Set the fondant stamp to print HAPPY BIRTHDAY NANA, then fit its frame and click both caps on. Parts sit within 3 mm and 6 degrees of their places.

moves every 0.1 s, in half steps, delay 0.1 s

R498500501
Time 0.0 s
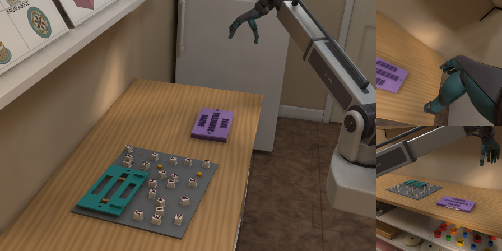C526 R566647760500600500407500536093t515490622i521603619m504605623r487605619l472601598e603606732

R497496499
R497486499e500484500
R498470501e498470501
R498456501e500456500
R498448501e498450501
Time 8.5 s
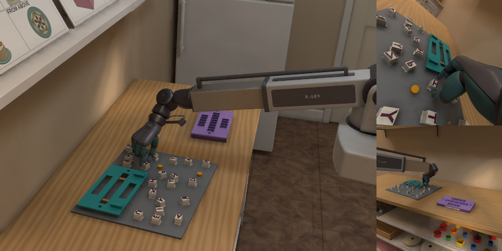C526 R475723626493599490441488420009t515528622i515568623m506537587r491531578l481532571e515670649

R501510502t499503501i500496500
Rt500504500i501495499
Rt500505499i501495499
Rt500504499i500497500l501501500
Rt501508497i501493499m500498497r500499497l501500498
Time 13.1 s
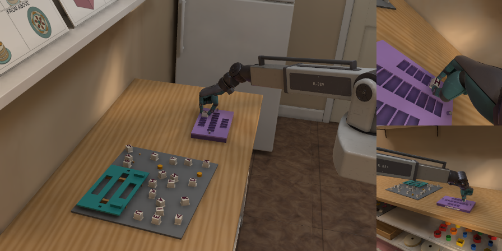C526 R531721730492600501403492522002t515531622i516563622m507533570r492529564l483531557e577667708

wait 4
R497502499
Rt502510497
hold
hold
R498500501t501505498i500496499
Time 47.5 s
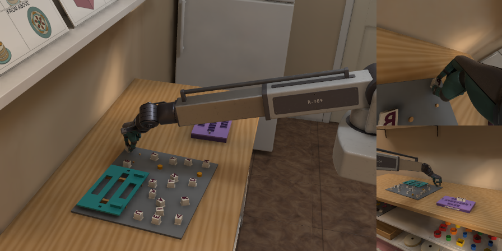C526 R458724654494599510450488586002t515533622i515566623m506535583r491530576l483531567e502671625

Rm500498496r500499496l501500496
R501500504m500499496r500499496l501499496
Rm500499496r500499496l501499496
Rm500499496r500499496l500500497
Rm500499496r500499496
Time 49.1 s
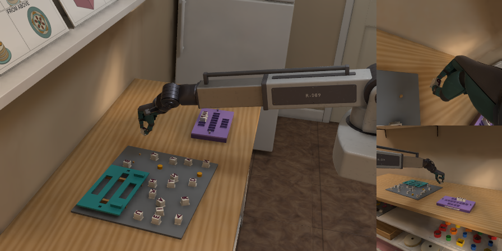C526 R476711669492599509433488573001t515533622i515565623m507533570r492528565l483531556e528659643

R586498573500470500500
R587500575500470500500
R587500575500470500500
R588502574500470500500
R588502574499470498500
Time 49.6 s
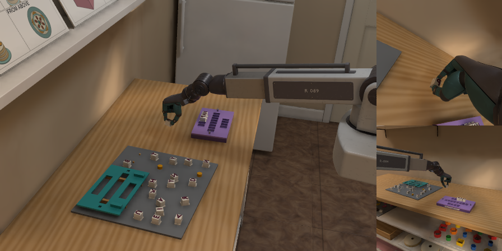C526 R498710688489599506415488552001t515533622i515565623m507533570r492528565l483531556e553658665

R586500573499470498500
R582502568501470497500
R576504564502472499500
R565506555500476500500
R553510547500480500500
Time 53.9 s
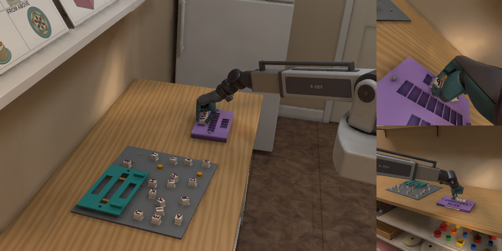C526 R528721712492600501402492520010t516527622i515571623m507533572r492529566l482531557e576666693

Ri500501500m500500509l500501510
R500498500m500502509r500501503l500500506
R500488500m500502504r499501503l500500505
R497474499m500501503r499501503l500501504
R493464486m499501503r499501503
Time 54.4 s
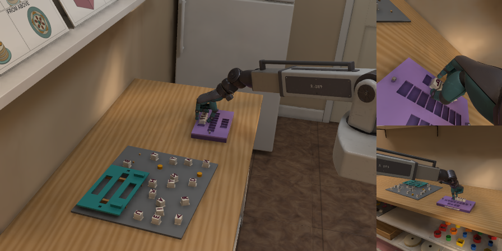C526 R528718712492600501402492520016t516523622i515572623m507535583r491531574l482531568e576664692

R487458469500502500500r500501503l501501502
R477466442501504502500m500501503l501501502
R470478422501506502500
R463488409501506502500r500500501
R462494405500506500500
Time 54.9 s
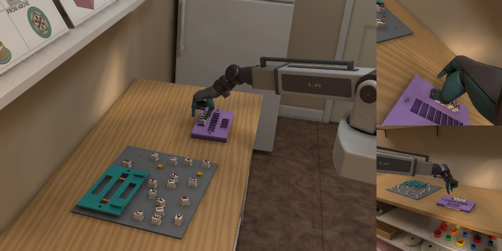C526 R521711696491600502403490523016t516523622i515572623m507536587r492532578l482532570e573658677

R463498403500506500500
R462500401499506503500
R460500402499506503500
R461500403501506502500
R462500405501506502500
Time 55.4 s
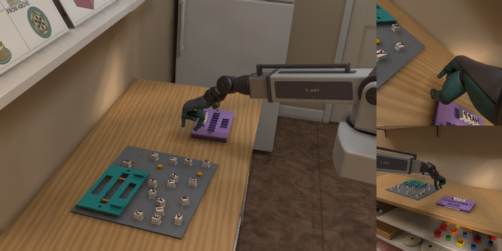C526 R512711670490599503405490529016t516523622i515572623m507536587r492532578l482532570e566657653

R463502403499506503500
R464504405498506501500
R463508409498506501500
R467514420501506502500
R473518431501504502500
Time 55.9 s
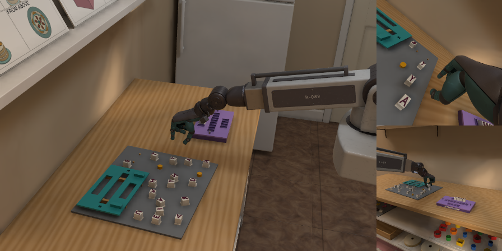C526 R502712645489599505407488535016t516523622i515572623m507536587r492532578l482532570e558659631

R479522448498504501500
R485524465
R491524482
R497522492
R499512498
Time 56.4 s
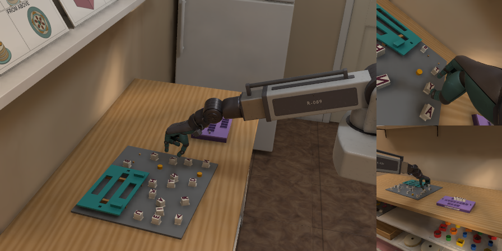C526 R499718636489599504408488536016t516523622i515572623m507536587r492532578l482532570e555664624

R498504501
hold
hold
R501500502
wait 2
R501500504
hold
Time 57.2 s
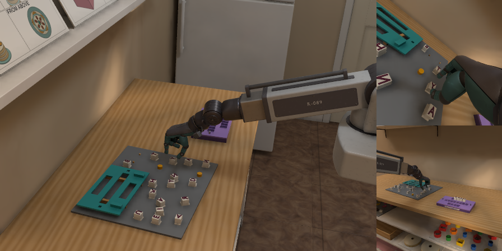C526 R499719636489599504408488536016t516523622i515572623m507536587r492532578l482532570e555664624

hold
hold
R502508499t499503500i500494500
R504516499t499505500i500492499
R504520501i500493499
R503520501t500505500i500496500
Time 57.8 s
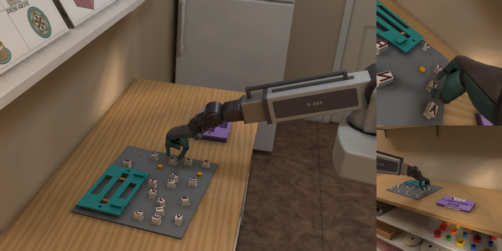C526 R500721636489599504408488536008t515527622i515565622m507536587r492532578l482532570e556667624

R499518503t500505500i500499500
R499514503t500505500
Rt500502499i500501500
Rt501505498i501494499m500499497r500499497l501500499
Rt501507497i501491498m500498496r500499496l501499496
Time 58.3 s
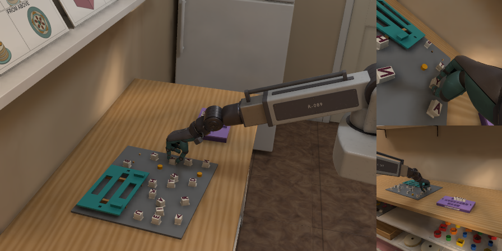C526 R500724636489599504408488536004t515531622i515565623m507536585r492531577l482532569e556669624

Rm500498496r500499496l502499496
Rt501508498i501491499m500498496r500499496l502499496
Rm500498496r500499496l502500496
R498498501m500498496r500499496l501499496
R498486501m500499496r500499496l501499496
R501472504t501510497i501493499m500499496r500499496l500499496
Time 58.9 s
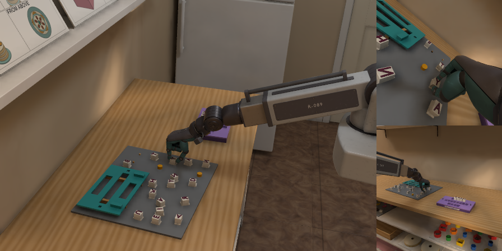C526 R500724636489599504408488536002t515530622i516563622m507533579r492530572l484531562e556668624

R505458515i501494499m500499496r500499496
R512452532500498500500m500499496r500499496
R520458556500496500500m500499496r500500496l500501499
R528468579500494500500
R533480592500494500500m500500497r500500496l501501499
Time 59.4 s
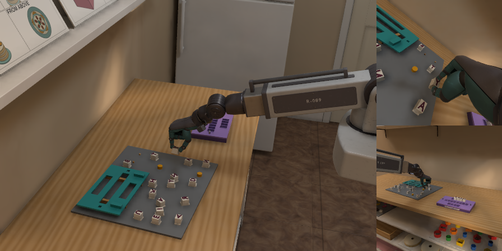C526 R503713644489599504407488534001t515530622i516563622m507531573r492529567l483530558e560659633

R533488599500494500500
R537494602500492500500
R537498604502492499500m500501498
R538500605502492499500
R538502605500492500500
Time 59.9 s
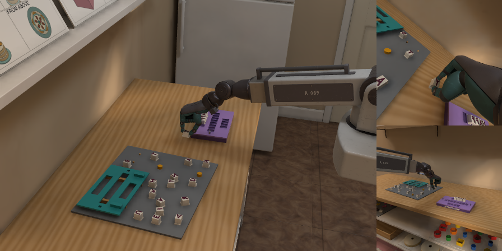C526 R513711670488599503405488528002t515530622i516563622m507532570r492529565l483531557e568658656

R539502603500492500500
R536500600502492499500
R533502592502494499500
R530504583502494499500
R524506568
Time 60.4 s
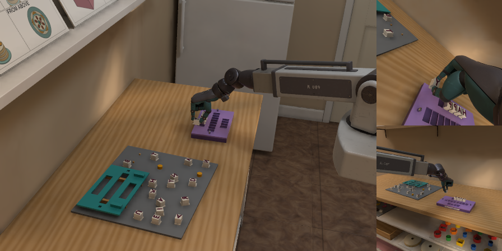C526 R522711696488599502403488521002t515530622i516563622m507532569r492529565l483531557e575659679

R520510555499496498500
R514514538
R506516523
R502510510502500499500
hold
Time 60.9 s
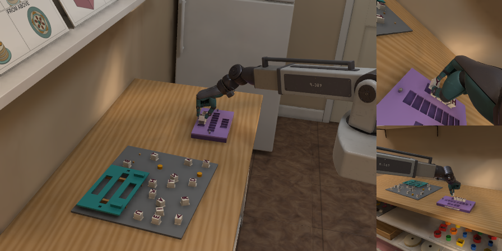C526 R526714707488599502402488518002t515530622i516563622m507532569r492529565l483531557e577661688

hold
hold
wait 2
R497502499
hold
hold
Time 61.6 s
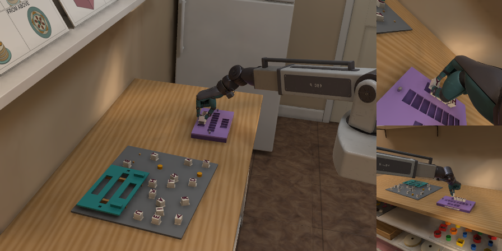C526 R526714707488599502402488518002t515530622i516563622m507532569r492529565l483531557e577661687

hold
R496506501496504495500
R494512502494508489500
R496516501
R498518501
R500520500
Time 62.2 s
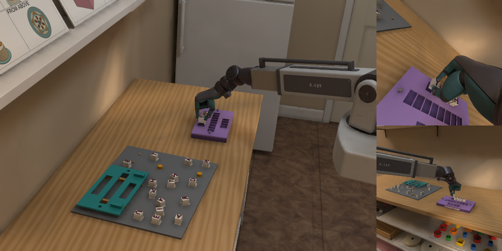C526 R526717707493600500403493522002t515530622i516563622m507532569r492529565l483531557e574663688

R498518501
R498514501
R498510501
R500508500
R500506500t502510497
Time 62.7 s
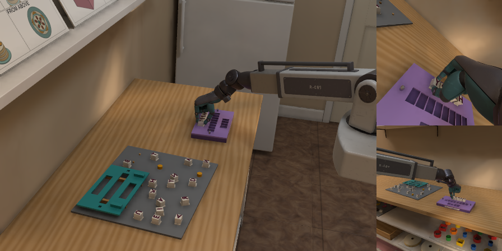C526 R526721707493600500403493522002t515530622i516563622m507532569r492529565l483531557e574666688

hold
R498502501
R498502501499500498500
hold
hold
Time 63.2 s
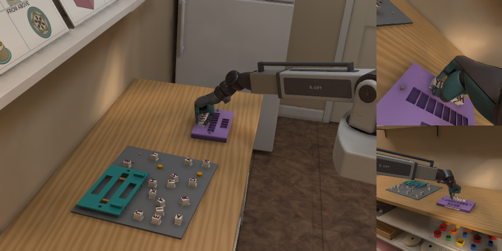C526 R526721707494600500403494522002t515530622i516563622m507532569r492529565l483531557e574666688

Rt501507498i500495499
R499500503t500502500i500498500r500500499
Rt500499500i500501500r500501500
R500500500r499500500
R500500500i500501500r500500499
Rt500499500i500501500r500500499
Rt500497500i499503501
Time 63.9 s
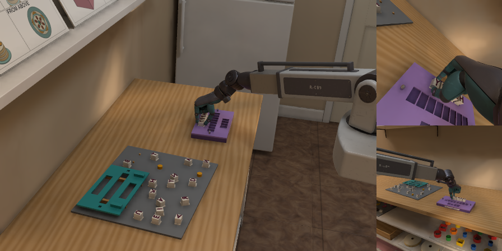C526 R526721707494600500403494522005t515528622i516564623m507532569r492529565l484531557e574666688

Rt500493500i499508501m500500504r500500503l500499503
Rt500494500m500501507r499500503l499500505
Rt500497500i500505500m500502512r499501509l499501510
R498496501m500502507
R498486501m500502506r500502506l500501504
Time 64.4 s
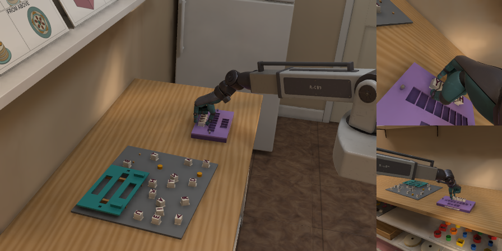C526 R526721707494600500403494522015t515522622i515572623m507534580r492530574l482531565e574665688

R497472497r500501503l500501502
R486460486m499501503r500501503l500501502
R473458472501502502500m499501503l500501504
R456468450
R442478434501504502500m500501502
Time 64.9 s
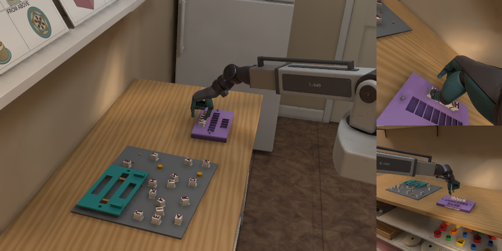C526 R522712703493600500403493523016t515522622i515572623m506536584r492531578l482532569e572659685

R435488426501504502500m500501502
R432496423501504502500l500500501
R429498419499504503500m500500501
R429500419499506503500
R431500421501506502500
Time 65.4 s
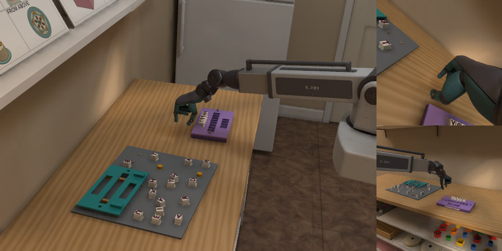C526 R503710680492600501404492527017t515522622i515572623m506536587r492531578l482532570e556657664

R431500421501504502500
R431500421501504502500
R430500419501504502500
R430500419501504502500
R429500421499504504500
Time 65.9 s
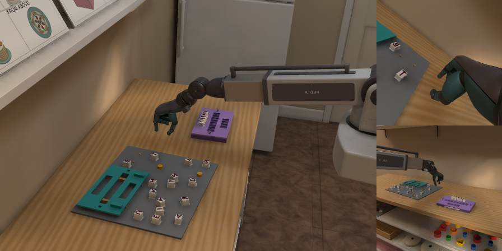C526 R484710658491600503406491531017t515522622i515572623m506536587r492531578l482532570e540657644

R429500421499504504500
R431502421501504502500
R434504424501504502500
R438508427501504502500
R445514437
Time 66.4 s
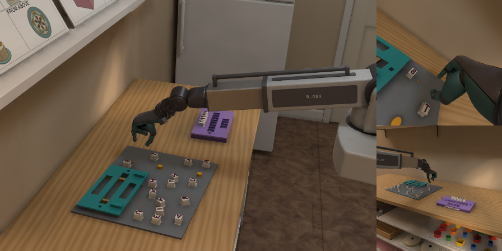C526 R467711637489599504407489535017t515522622i515572623m506536587r492531578l482532570e523659626

R453520447501502502500
R466526463
R477526477498502501500
R487524488498502501500
R496520495
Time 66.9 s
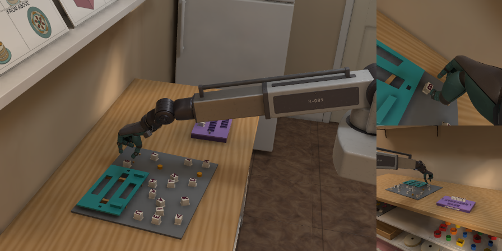C526 R458717628489599504408488537017t515522622i515572623m506536587r492531578l482532570e515665617

R500512500
hold
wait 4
R501498504
hold
hold
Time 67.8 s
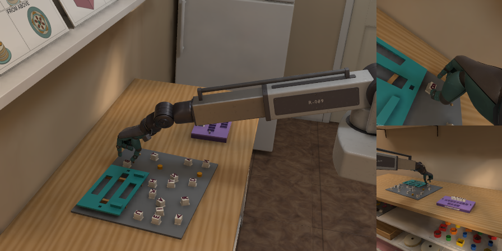C526 R458719628489599504408488537017t515522622i515572623m506536587r492531578l482532570e515666617

Rt500501500i500501500
R503508501t500505500i500498500
R506516500t500506500i500497500
R504520501t500506500i500496500
R503520501t500505500i500496500
R501518502t500505500i500496500
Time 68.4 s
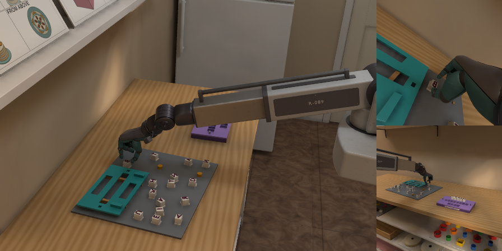C526 R459722627489599504408488537009t515529622i515569623m506536587r492531578l482532570e516669617

R501512502t500505500i500495500
R499506503t500505500i500495500
Rt500503499i500496500
Rt501507497i501492499m500499497r500499497l501500498
Rt501509496i501491498m500498496r500499496l501499496
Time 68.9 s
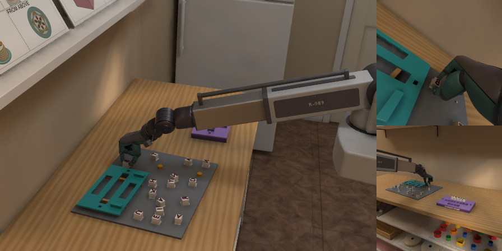C526 R459724627489599504408488537004t515532622i515566623m506536586r492531578l482532570e516671617

Rt501511496i501490498m500498496r500499496l502499496
Rm500498496r500499496l502499496
R501498502t501510497m500498496r500499496l501499496
R501482502m501499496r500499496l501499496
R502462506m501499496r500499496l501499496
